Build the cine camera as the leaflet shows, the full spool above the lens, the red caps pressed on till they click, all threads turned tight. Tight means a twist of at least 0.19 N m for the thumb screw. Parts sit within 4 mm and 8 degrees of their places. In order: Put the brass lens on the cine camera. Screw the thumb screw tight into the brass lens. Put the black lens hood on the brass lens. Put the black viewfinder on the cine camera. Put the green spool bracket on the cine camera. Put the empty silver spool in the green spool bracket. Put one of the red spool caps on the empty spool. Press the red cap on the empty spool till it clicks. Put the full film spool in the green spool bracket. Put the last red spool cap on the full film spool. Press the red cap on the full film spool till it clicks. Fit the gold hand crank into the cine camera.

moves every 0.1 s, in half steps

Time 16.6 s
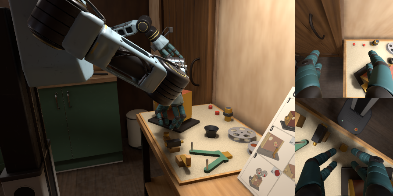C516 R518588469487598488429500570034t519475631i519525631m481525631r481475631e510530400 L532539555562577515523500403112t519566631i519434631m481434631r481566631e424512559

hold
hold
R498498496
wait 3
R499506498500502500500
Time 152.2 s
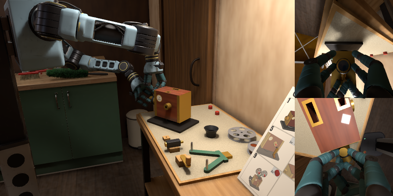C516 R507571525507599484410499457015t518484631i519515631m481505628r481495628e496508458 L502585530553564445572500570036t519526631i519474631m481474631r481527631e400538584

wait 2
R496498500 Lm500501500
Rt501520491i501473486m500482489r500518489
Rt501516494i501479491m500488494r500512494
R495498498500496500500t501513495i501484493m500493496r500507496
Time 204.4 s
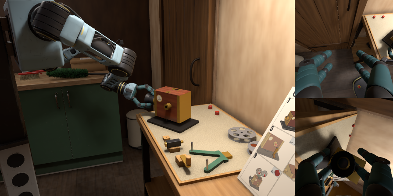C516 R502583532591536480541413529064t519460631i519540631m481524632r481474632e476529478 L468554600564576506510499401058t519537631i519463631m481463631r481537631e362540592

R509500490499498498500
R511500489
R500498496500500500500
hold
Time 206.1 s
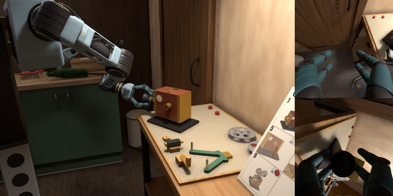C516 R498584535592535481539413530064t519460631i519540631m481524632r481474632e473529481 L468554600564576506510499401058t519537631i519463631m481463631r481537631e362540592

R487500510
R488500507
hold
hold
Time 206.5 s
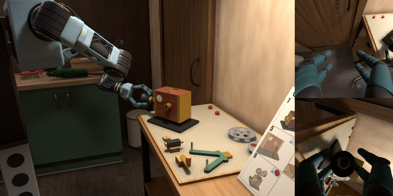C516 R497584536592535481539413530064t519460631i519540631m481524632r481474632e471530483 L469554600564576506510499401058t519537631i519463631m481463631r481537631e362540592

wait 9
R500498496497500499500
R502500495496500495500
R503500492495498493500
R503500492493498494500
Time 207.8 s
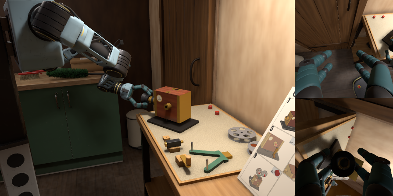C516 R497584536592533481538413532064t519460631i519540631m481524632r481474632e471530483 L469554600564576506510499401058t519537631i519463631m481463631r481537631e362540592

R503500492493498494500
R505500491493498494500
R505500491
R507500491497498497500
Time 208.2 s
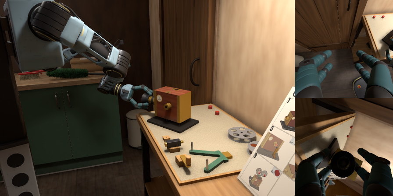C516 R498584535594529481535413536064t519460631i519540631m481524632r481474632e471530483 L469554600564576506510499401058t519537631i519463631m481463631r481537631e362540592

R508498488
R510498487499500498500
R510498487
R510498487
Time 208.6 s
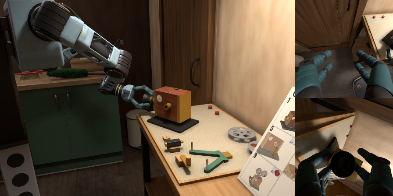C516 R499584533594528481534413536064t519460631i519540631m481524632r481474632e472530482 L469554600564576506510499401058t519537631i519463631m481463631r481537631e362540592

R510498487
R508496488
R508496488503500501500
R510496487503502503500
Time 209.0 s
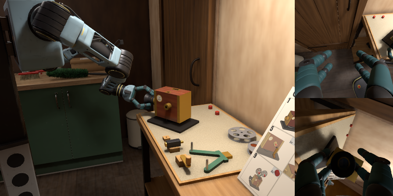C516 R501584532594528481534413536064t519460631i519540631m481524632r481474632e473530480 L469554600564576506510499401058t519537631i519463631m481463631r481537631e362540592

R511496489506502504500
R509496490507502506500
R498500496499500498500
hold
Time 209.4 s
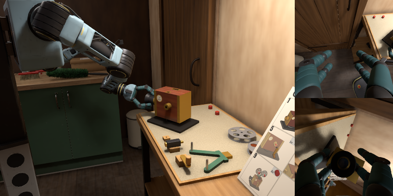C516 R502583531593531481536413533064t519460631i519540631m481524632r481474632e475530479 L468554600564576506510499401058t519537631i519463631m481463631r481537631e362540592

hold
hold
R499498498
hold
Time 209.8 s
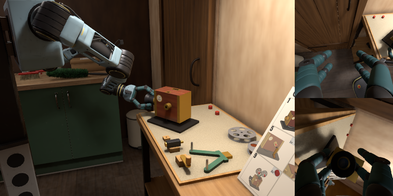C516 R501584531594529481534413535064t519460631i519540631m481524632r481474632e474530480 L469554600564576506510499401058t519537631i519463631m481463631r481537631e362540592

hold
R499498498501500502500
R501498497503500503500
R500496496504500505500
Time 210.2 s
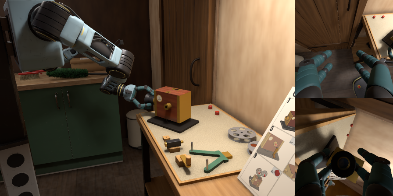C516 R502584532593530481535413534064t519460631i519540631m481524632r481474632e474530479 L469554600564576506510499401058t519537631i519463631m481463631r481537631e362540592

R502496495506500504500
R504496494507500506500
R504496494507500506500
R504496494505502507500
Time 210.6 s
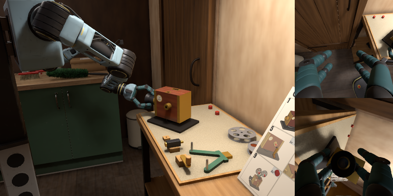C516 R502583531592534482538413532064t519460631i519540631m481524632r481474632e476529478 L468554600564576506510499401058t519537631i519463631m481463631r481537631e362540592

R506496493505502507500
R506496493505502507500
R498500496500500500500
hold
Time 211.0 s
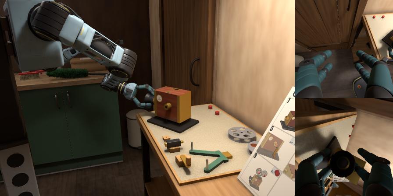C516 R502583531591536482540413530064t519460631i519540631m481524632r481473632e477529477 L468554600564576506510499401058t519537631i519463631m481463631r481537631e362540592

hold
hold
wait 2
R500500496503500503500
R502498495503502503500
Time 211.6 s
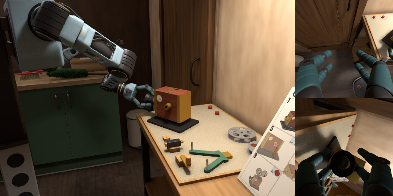C516 R502583531592535482540413531064t519460631i519540631m481524632r481474632e476529477 L469554600564576506510499401058t519537631i519463631m481463631r481537631e362540592

R504498494504502505500
R508498492504504505500
R508498492
R500500496500500500500
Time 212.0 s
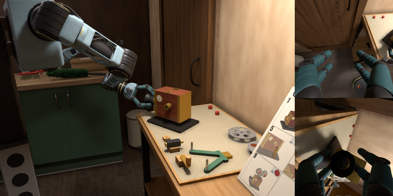C516 R502583531591538481542414528064t519460631i519540631m481524632r481473632e477529476 L468554600564576506510499401058t519537631i519463631m481463631r481537631e362540592

R498500496500500500500
hold
hold
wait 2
R497500499503502501500
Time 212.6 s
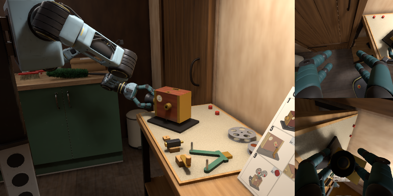C516 R502583531591538481542414529064t519460631i519540631m481524632r481474632e477529477 L469554600564576506510499401058t519537631i519463631m481463631r481537631e362540592

R496500502
R492500506
R487500510
R483500511
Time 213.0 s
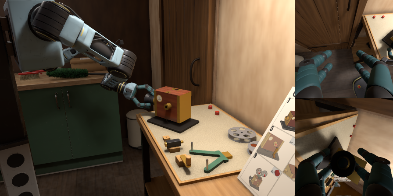C516 R501583532590538481543414528064t519460631i519540631m481524632r481474632e476530478 L469554600564576506510499401058t519537631i519463631m481463631r481537631e362540592

R482500514
R482500514
R482500514
R485500511
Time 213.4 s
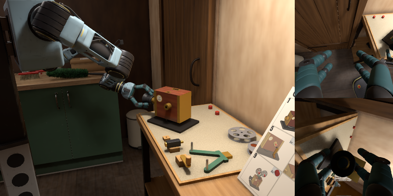C516 R498584535590538481542414528064t519460631i519540631m481524632r481474632e473530480 L468554600564576506510499401058t519537631i519463631m481463631r481537631e362540592

R488500507
hold
hold
hold
